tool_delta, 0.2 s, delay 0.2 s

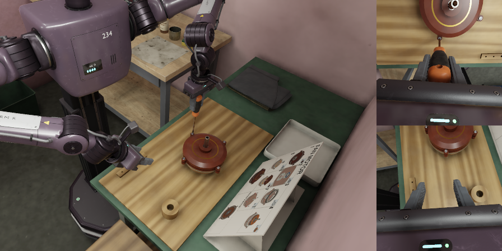R -88 714 540, 48 74 47, 70 0 -71, 52. L 87 690 774, 0 100 0, -72 0 -69, 32. Base. Camera 924, 6 72 69, 100 -8 0

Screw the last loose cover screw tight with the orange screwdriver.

R500500500 L501501500500500404468 B500500500
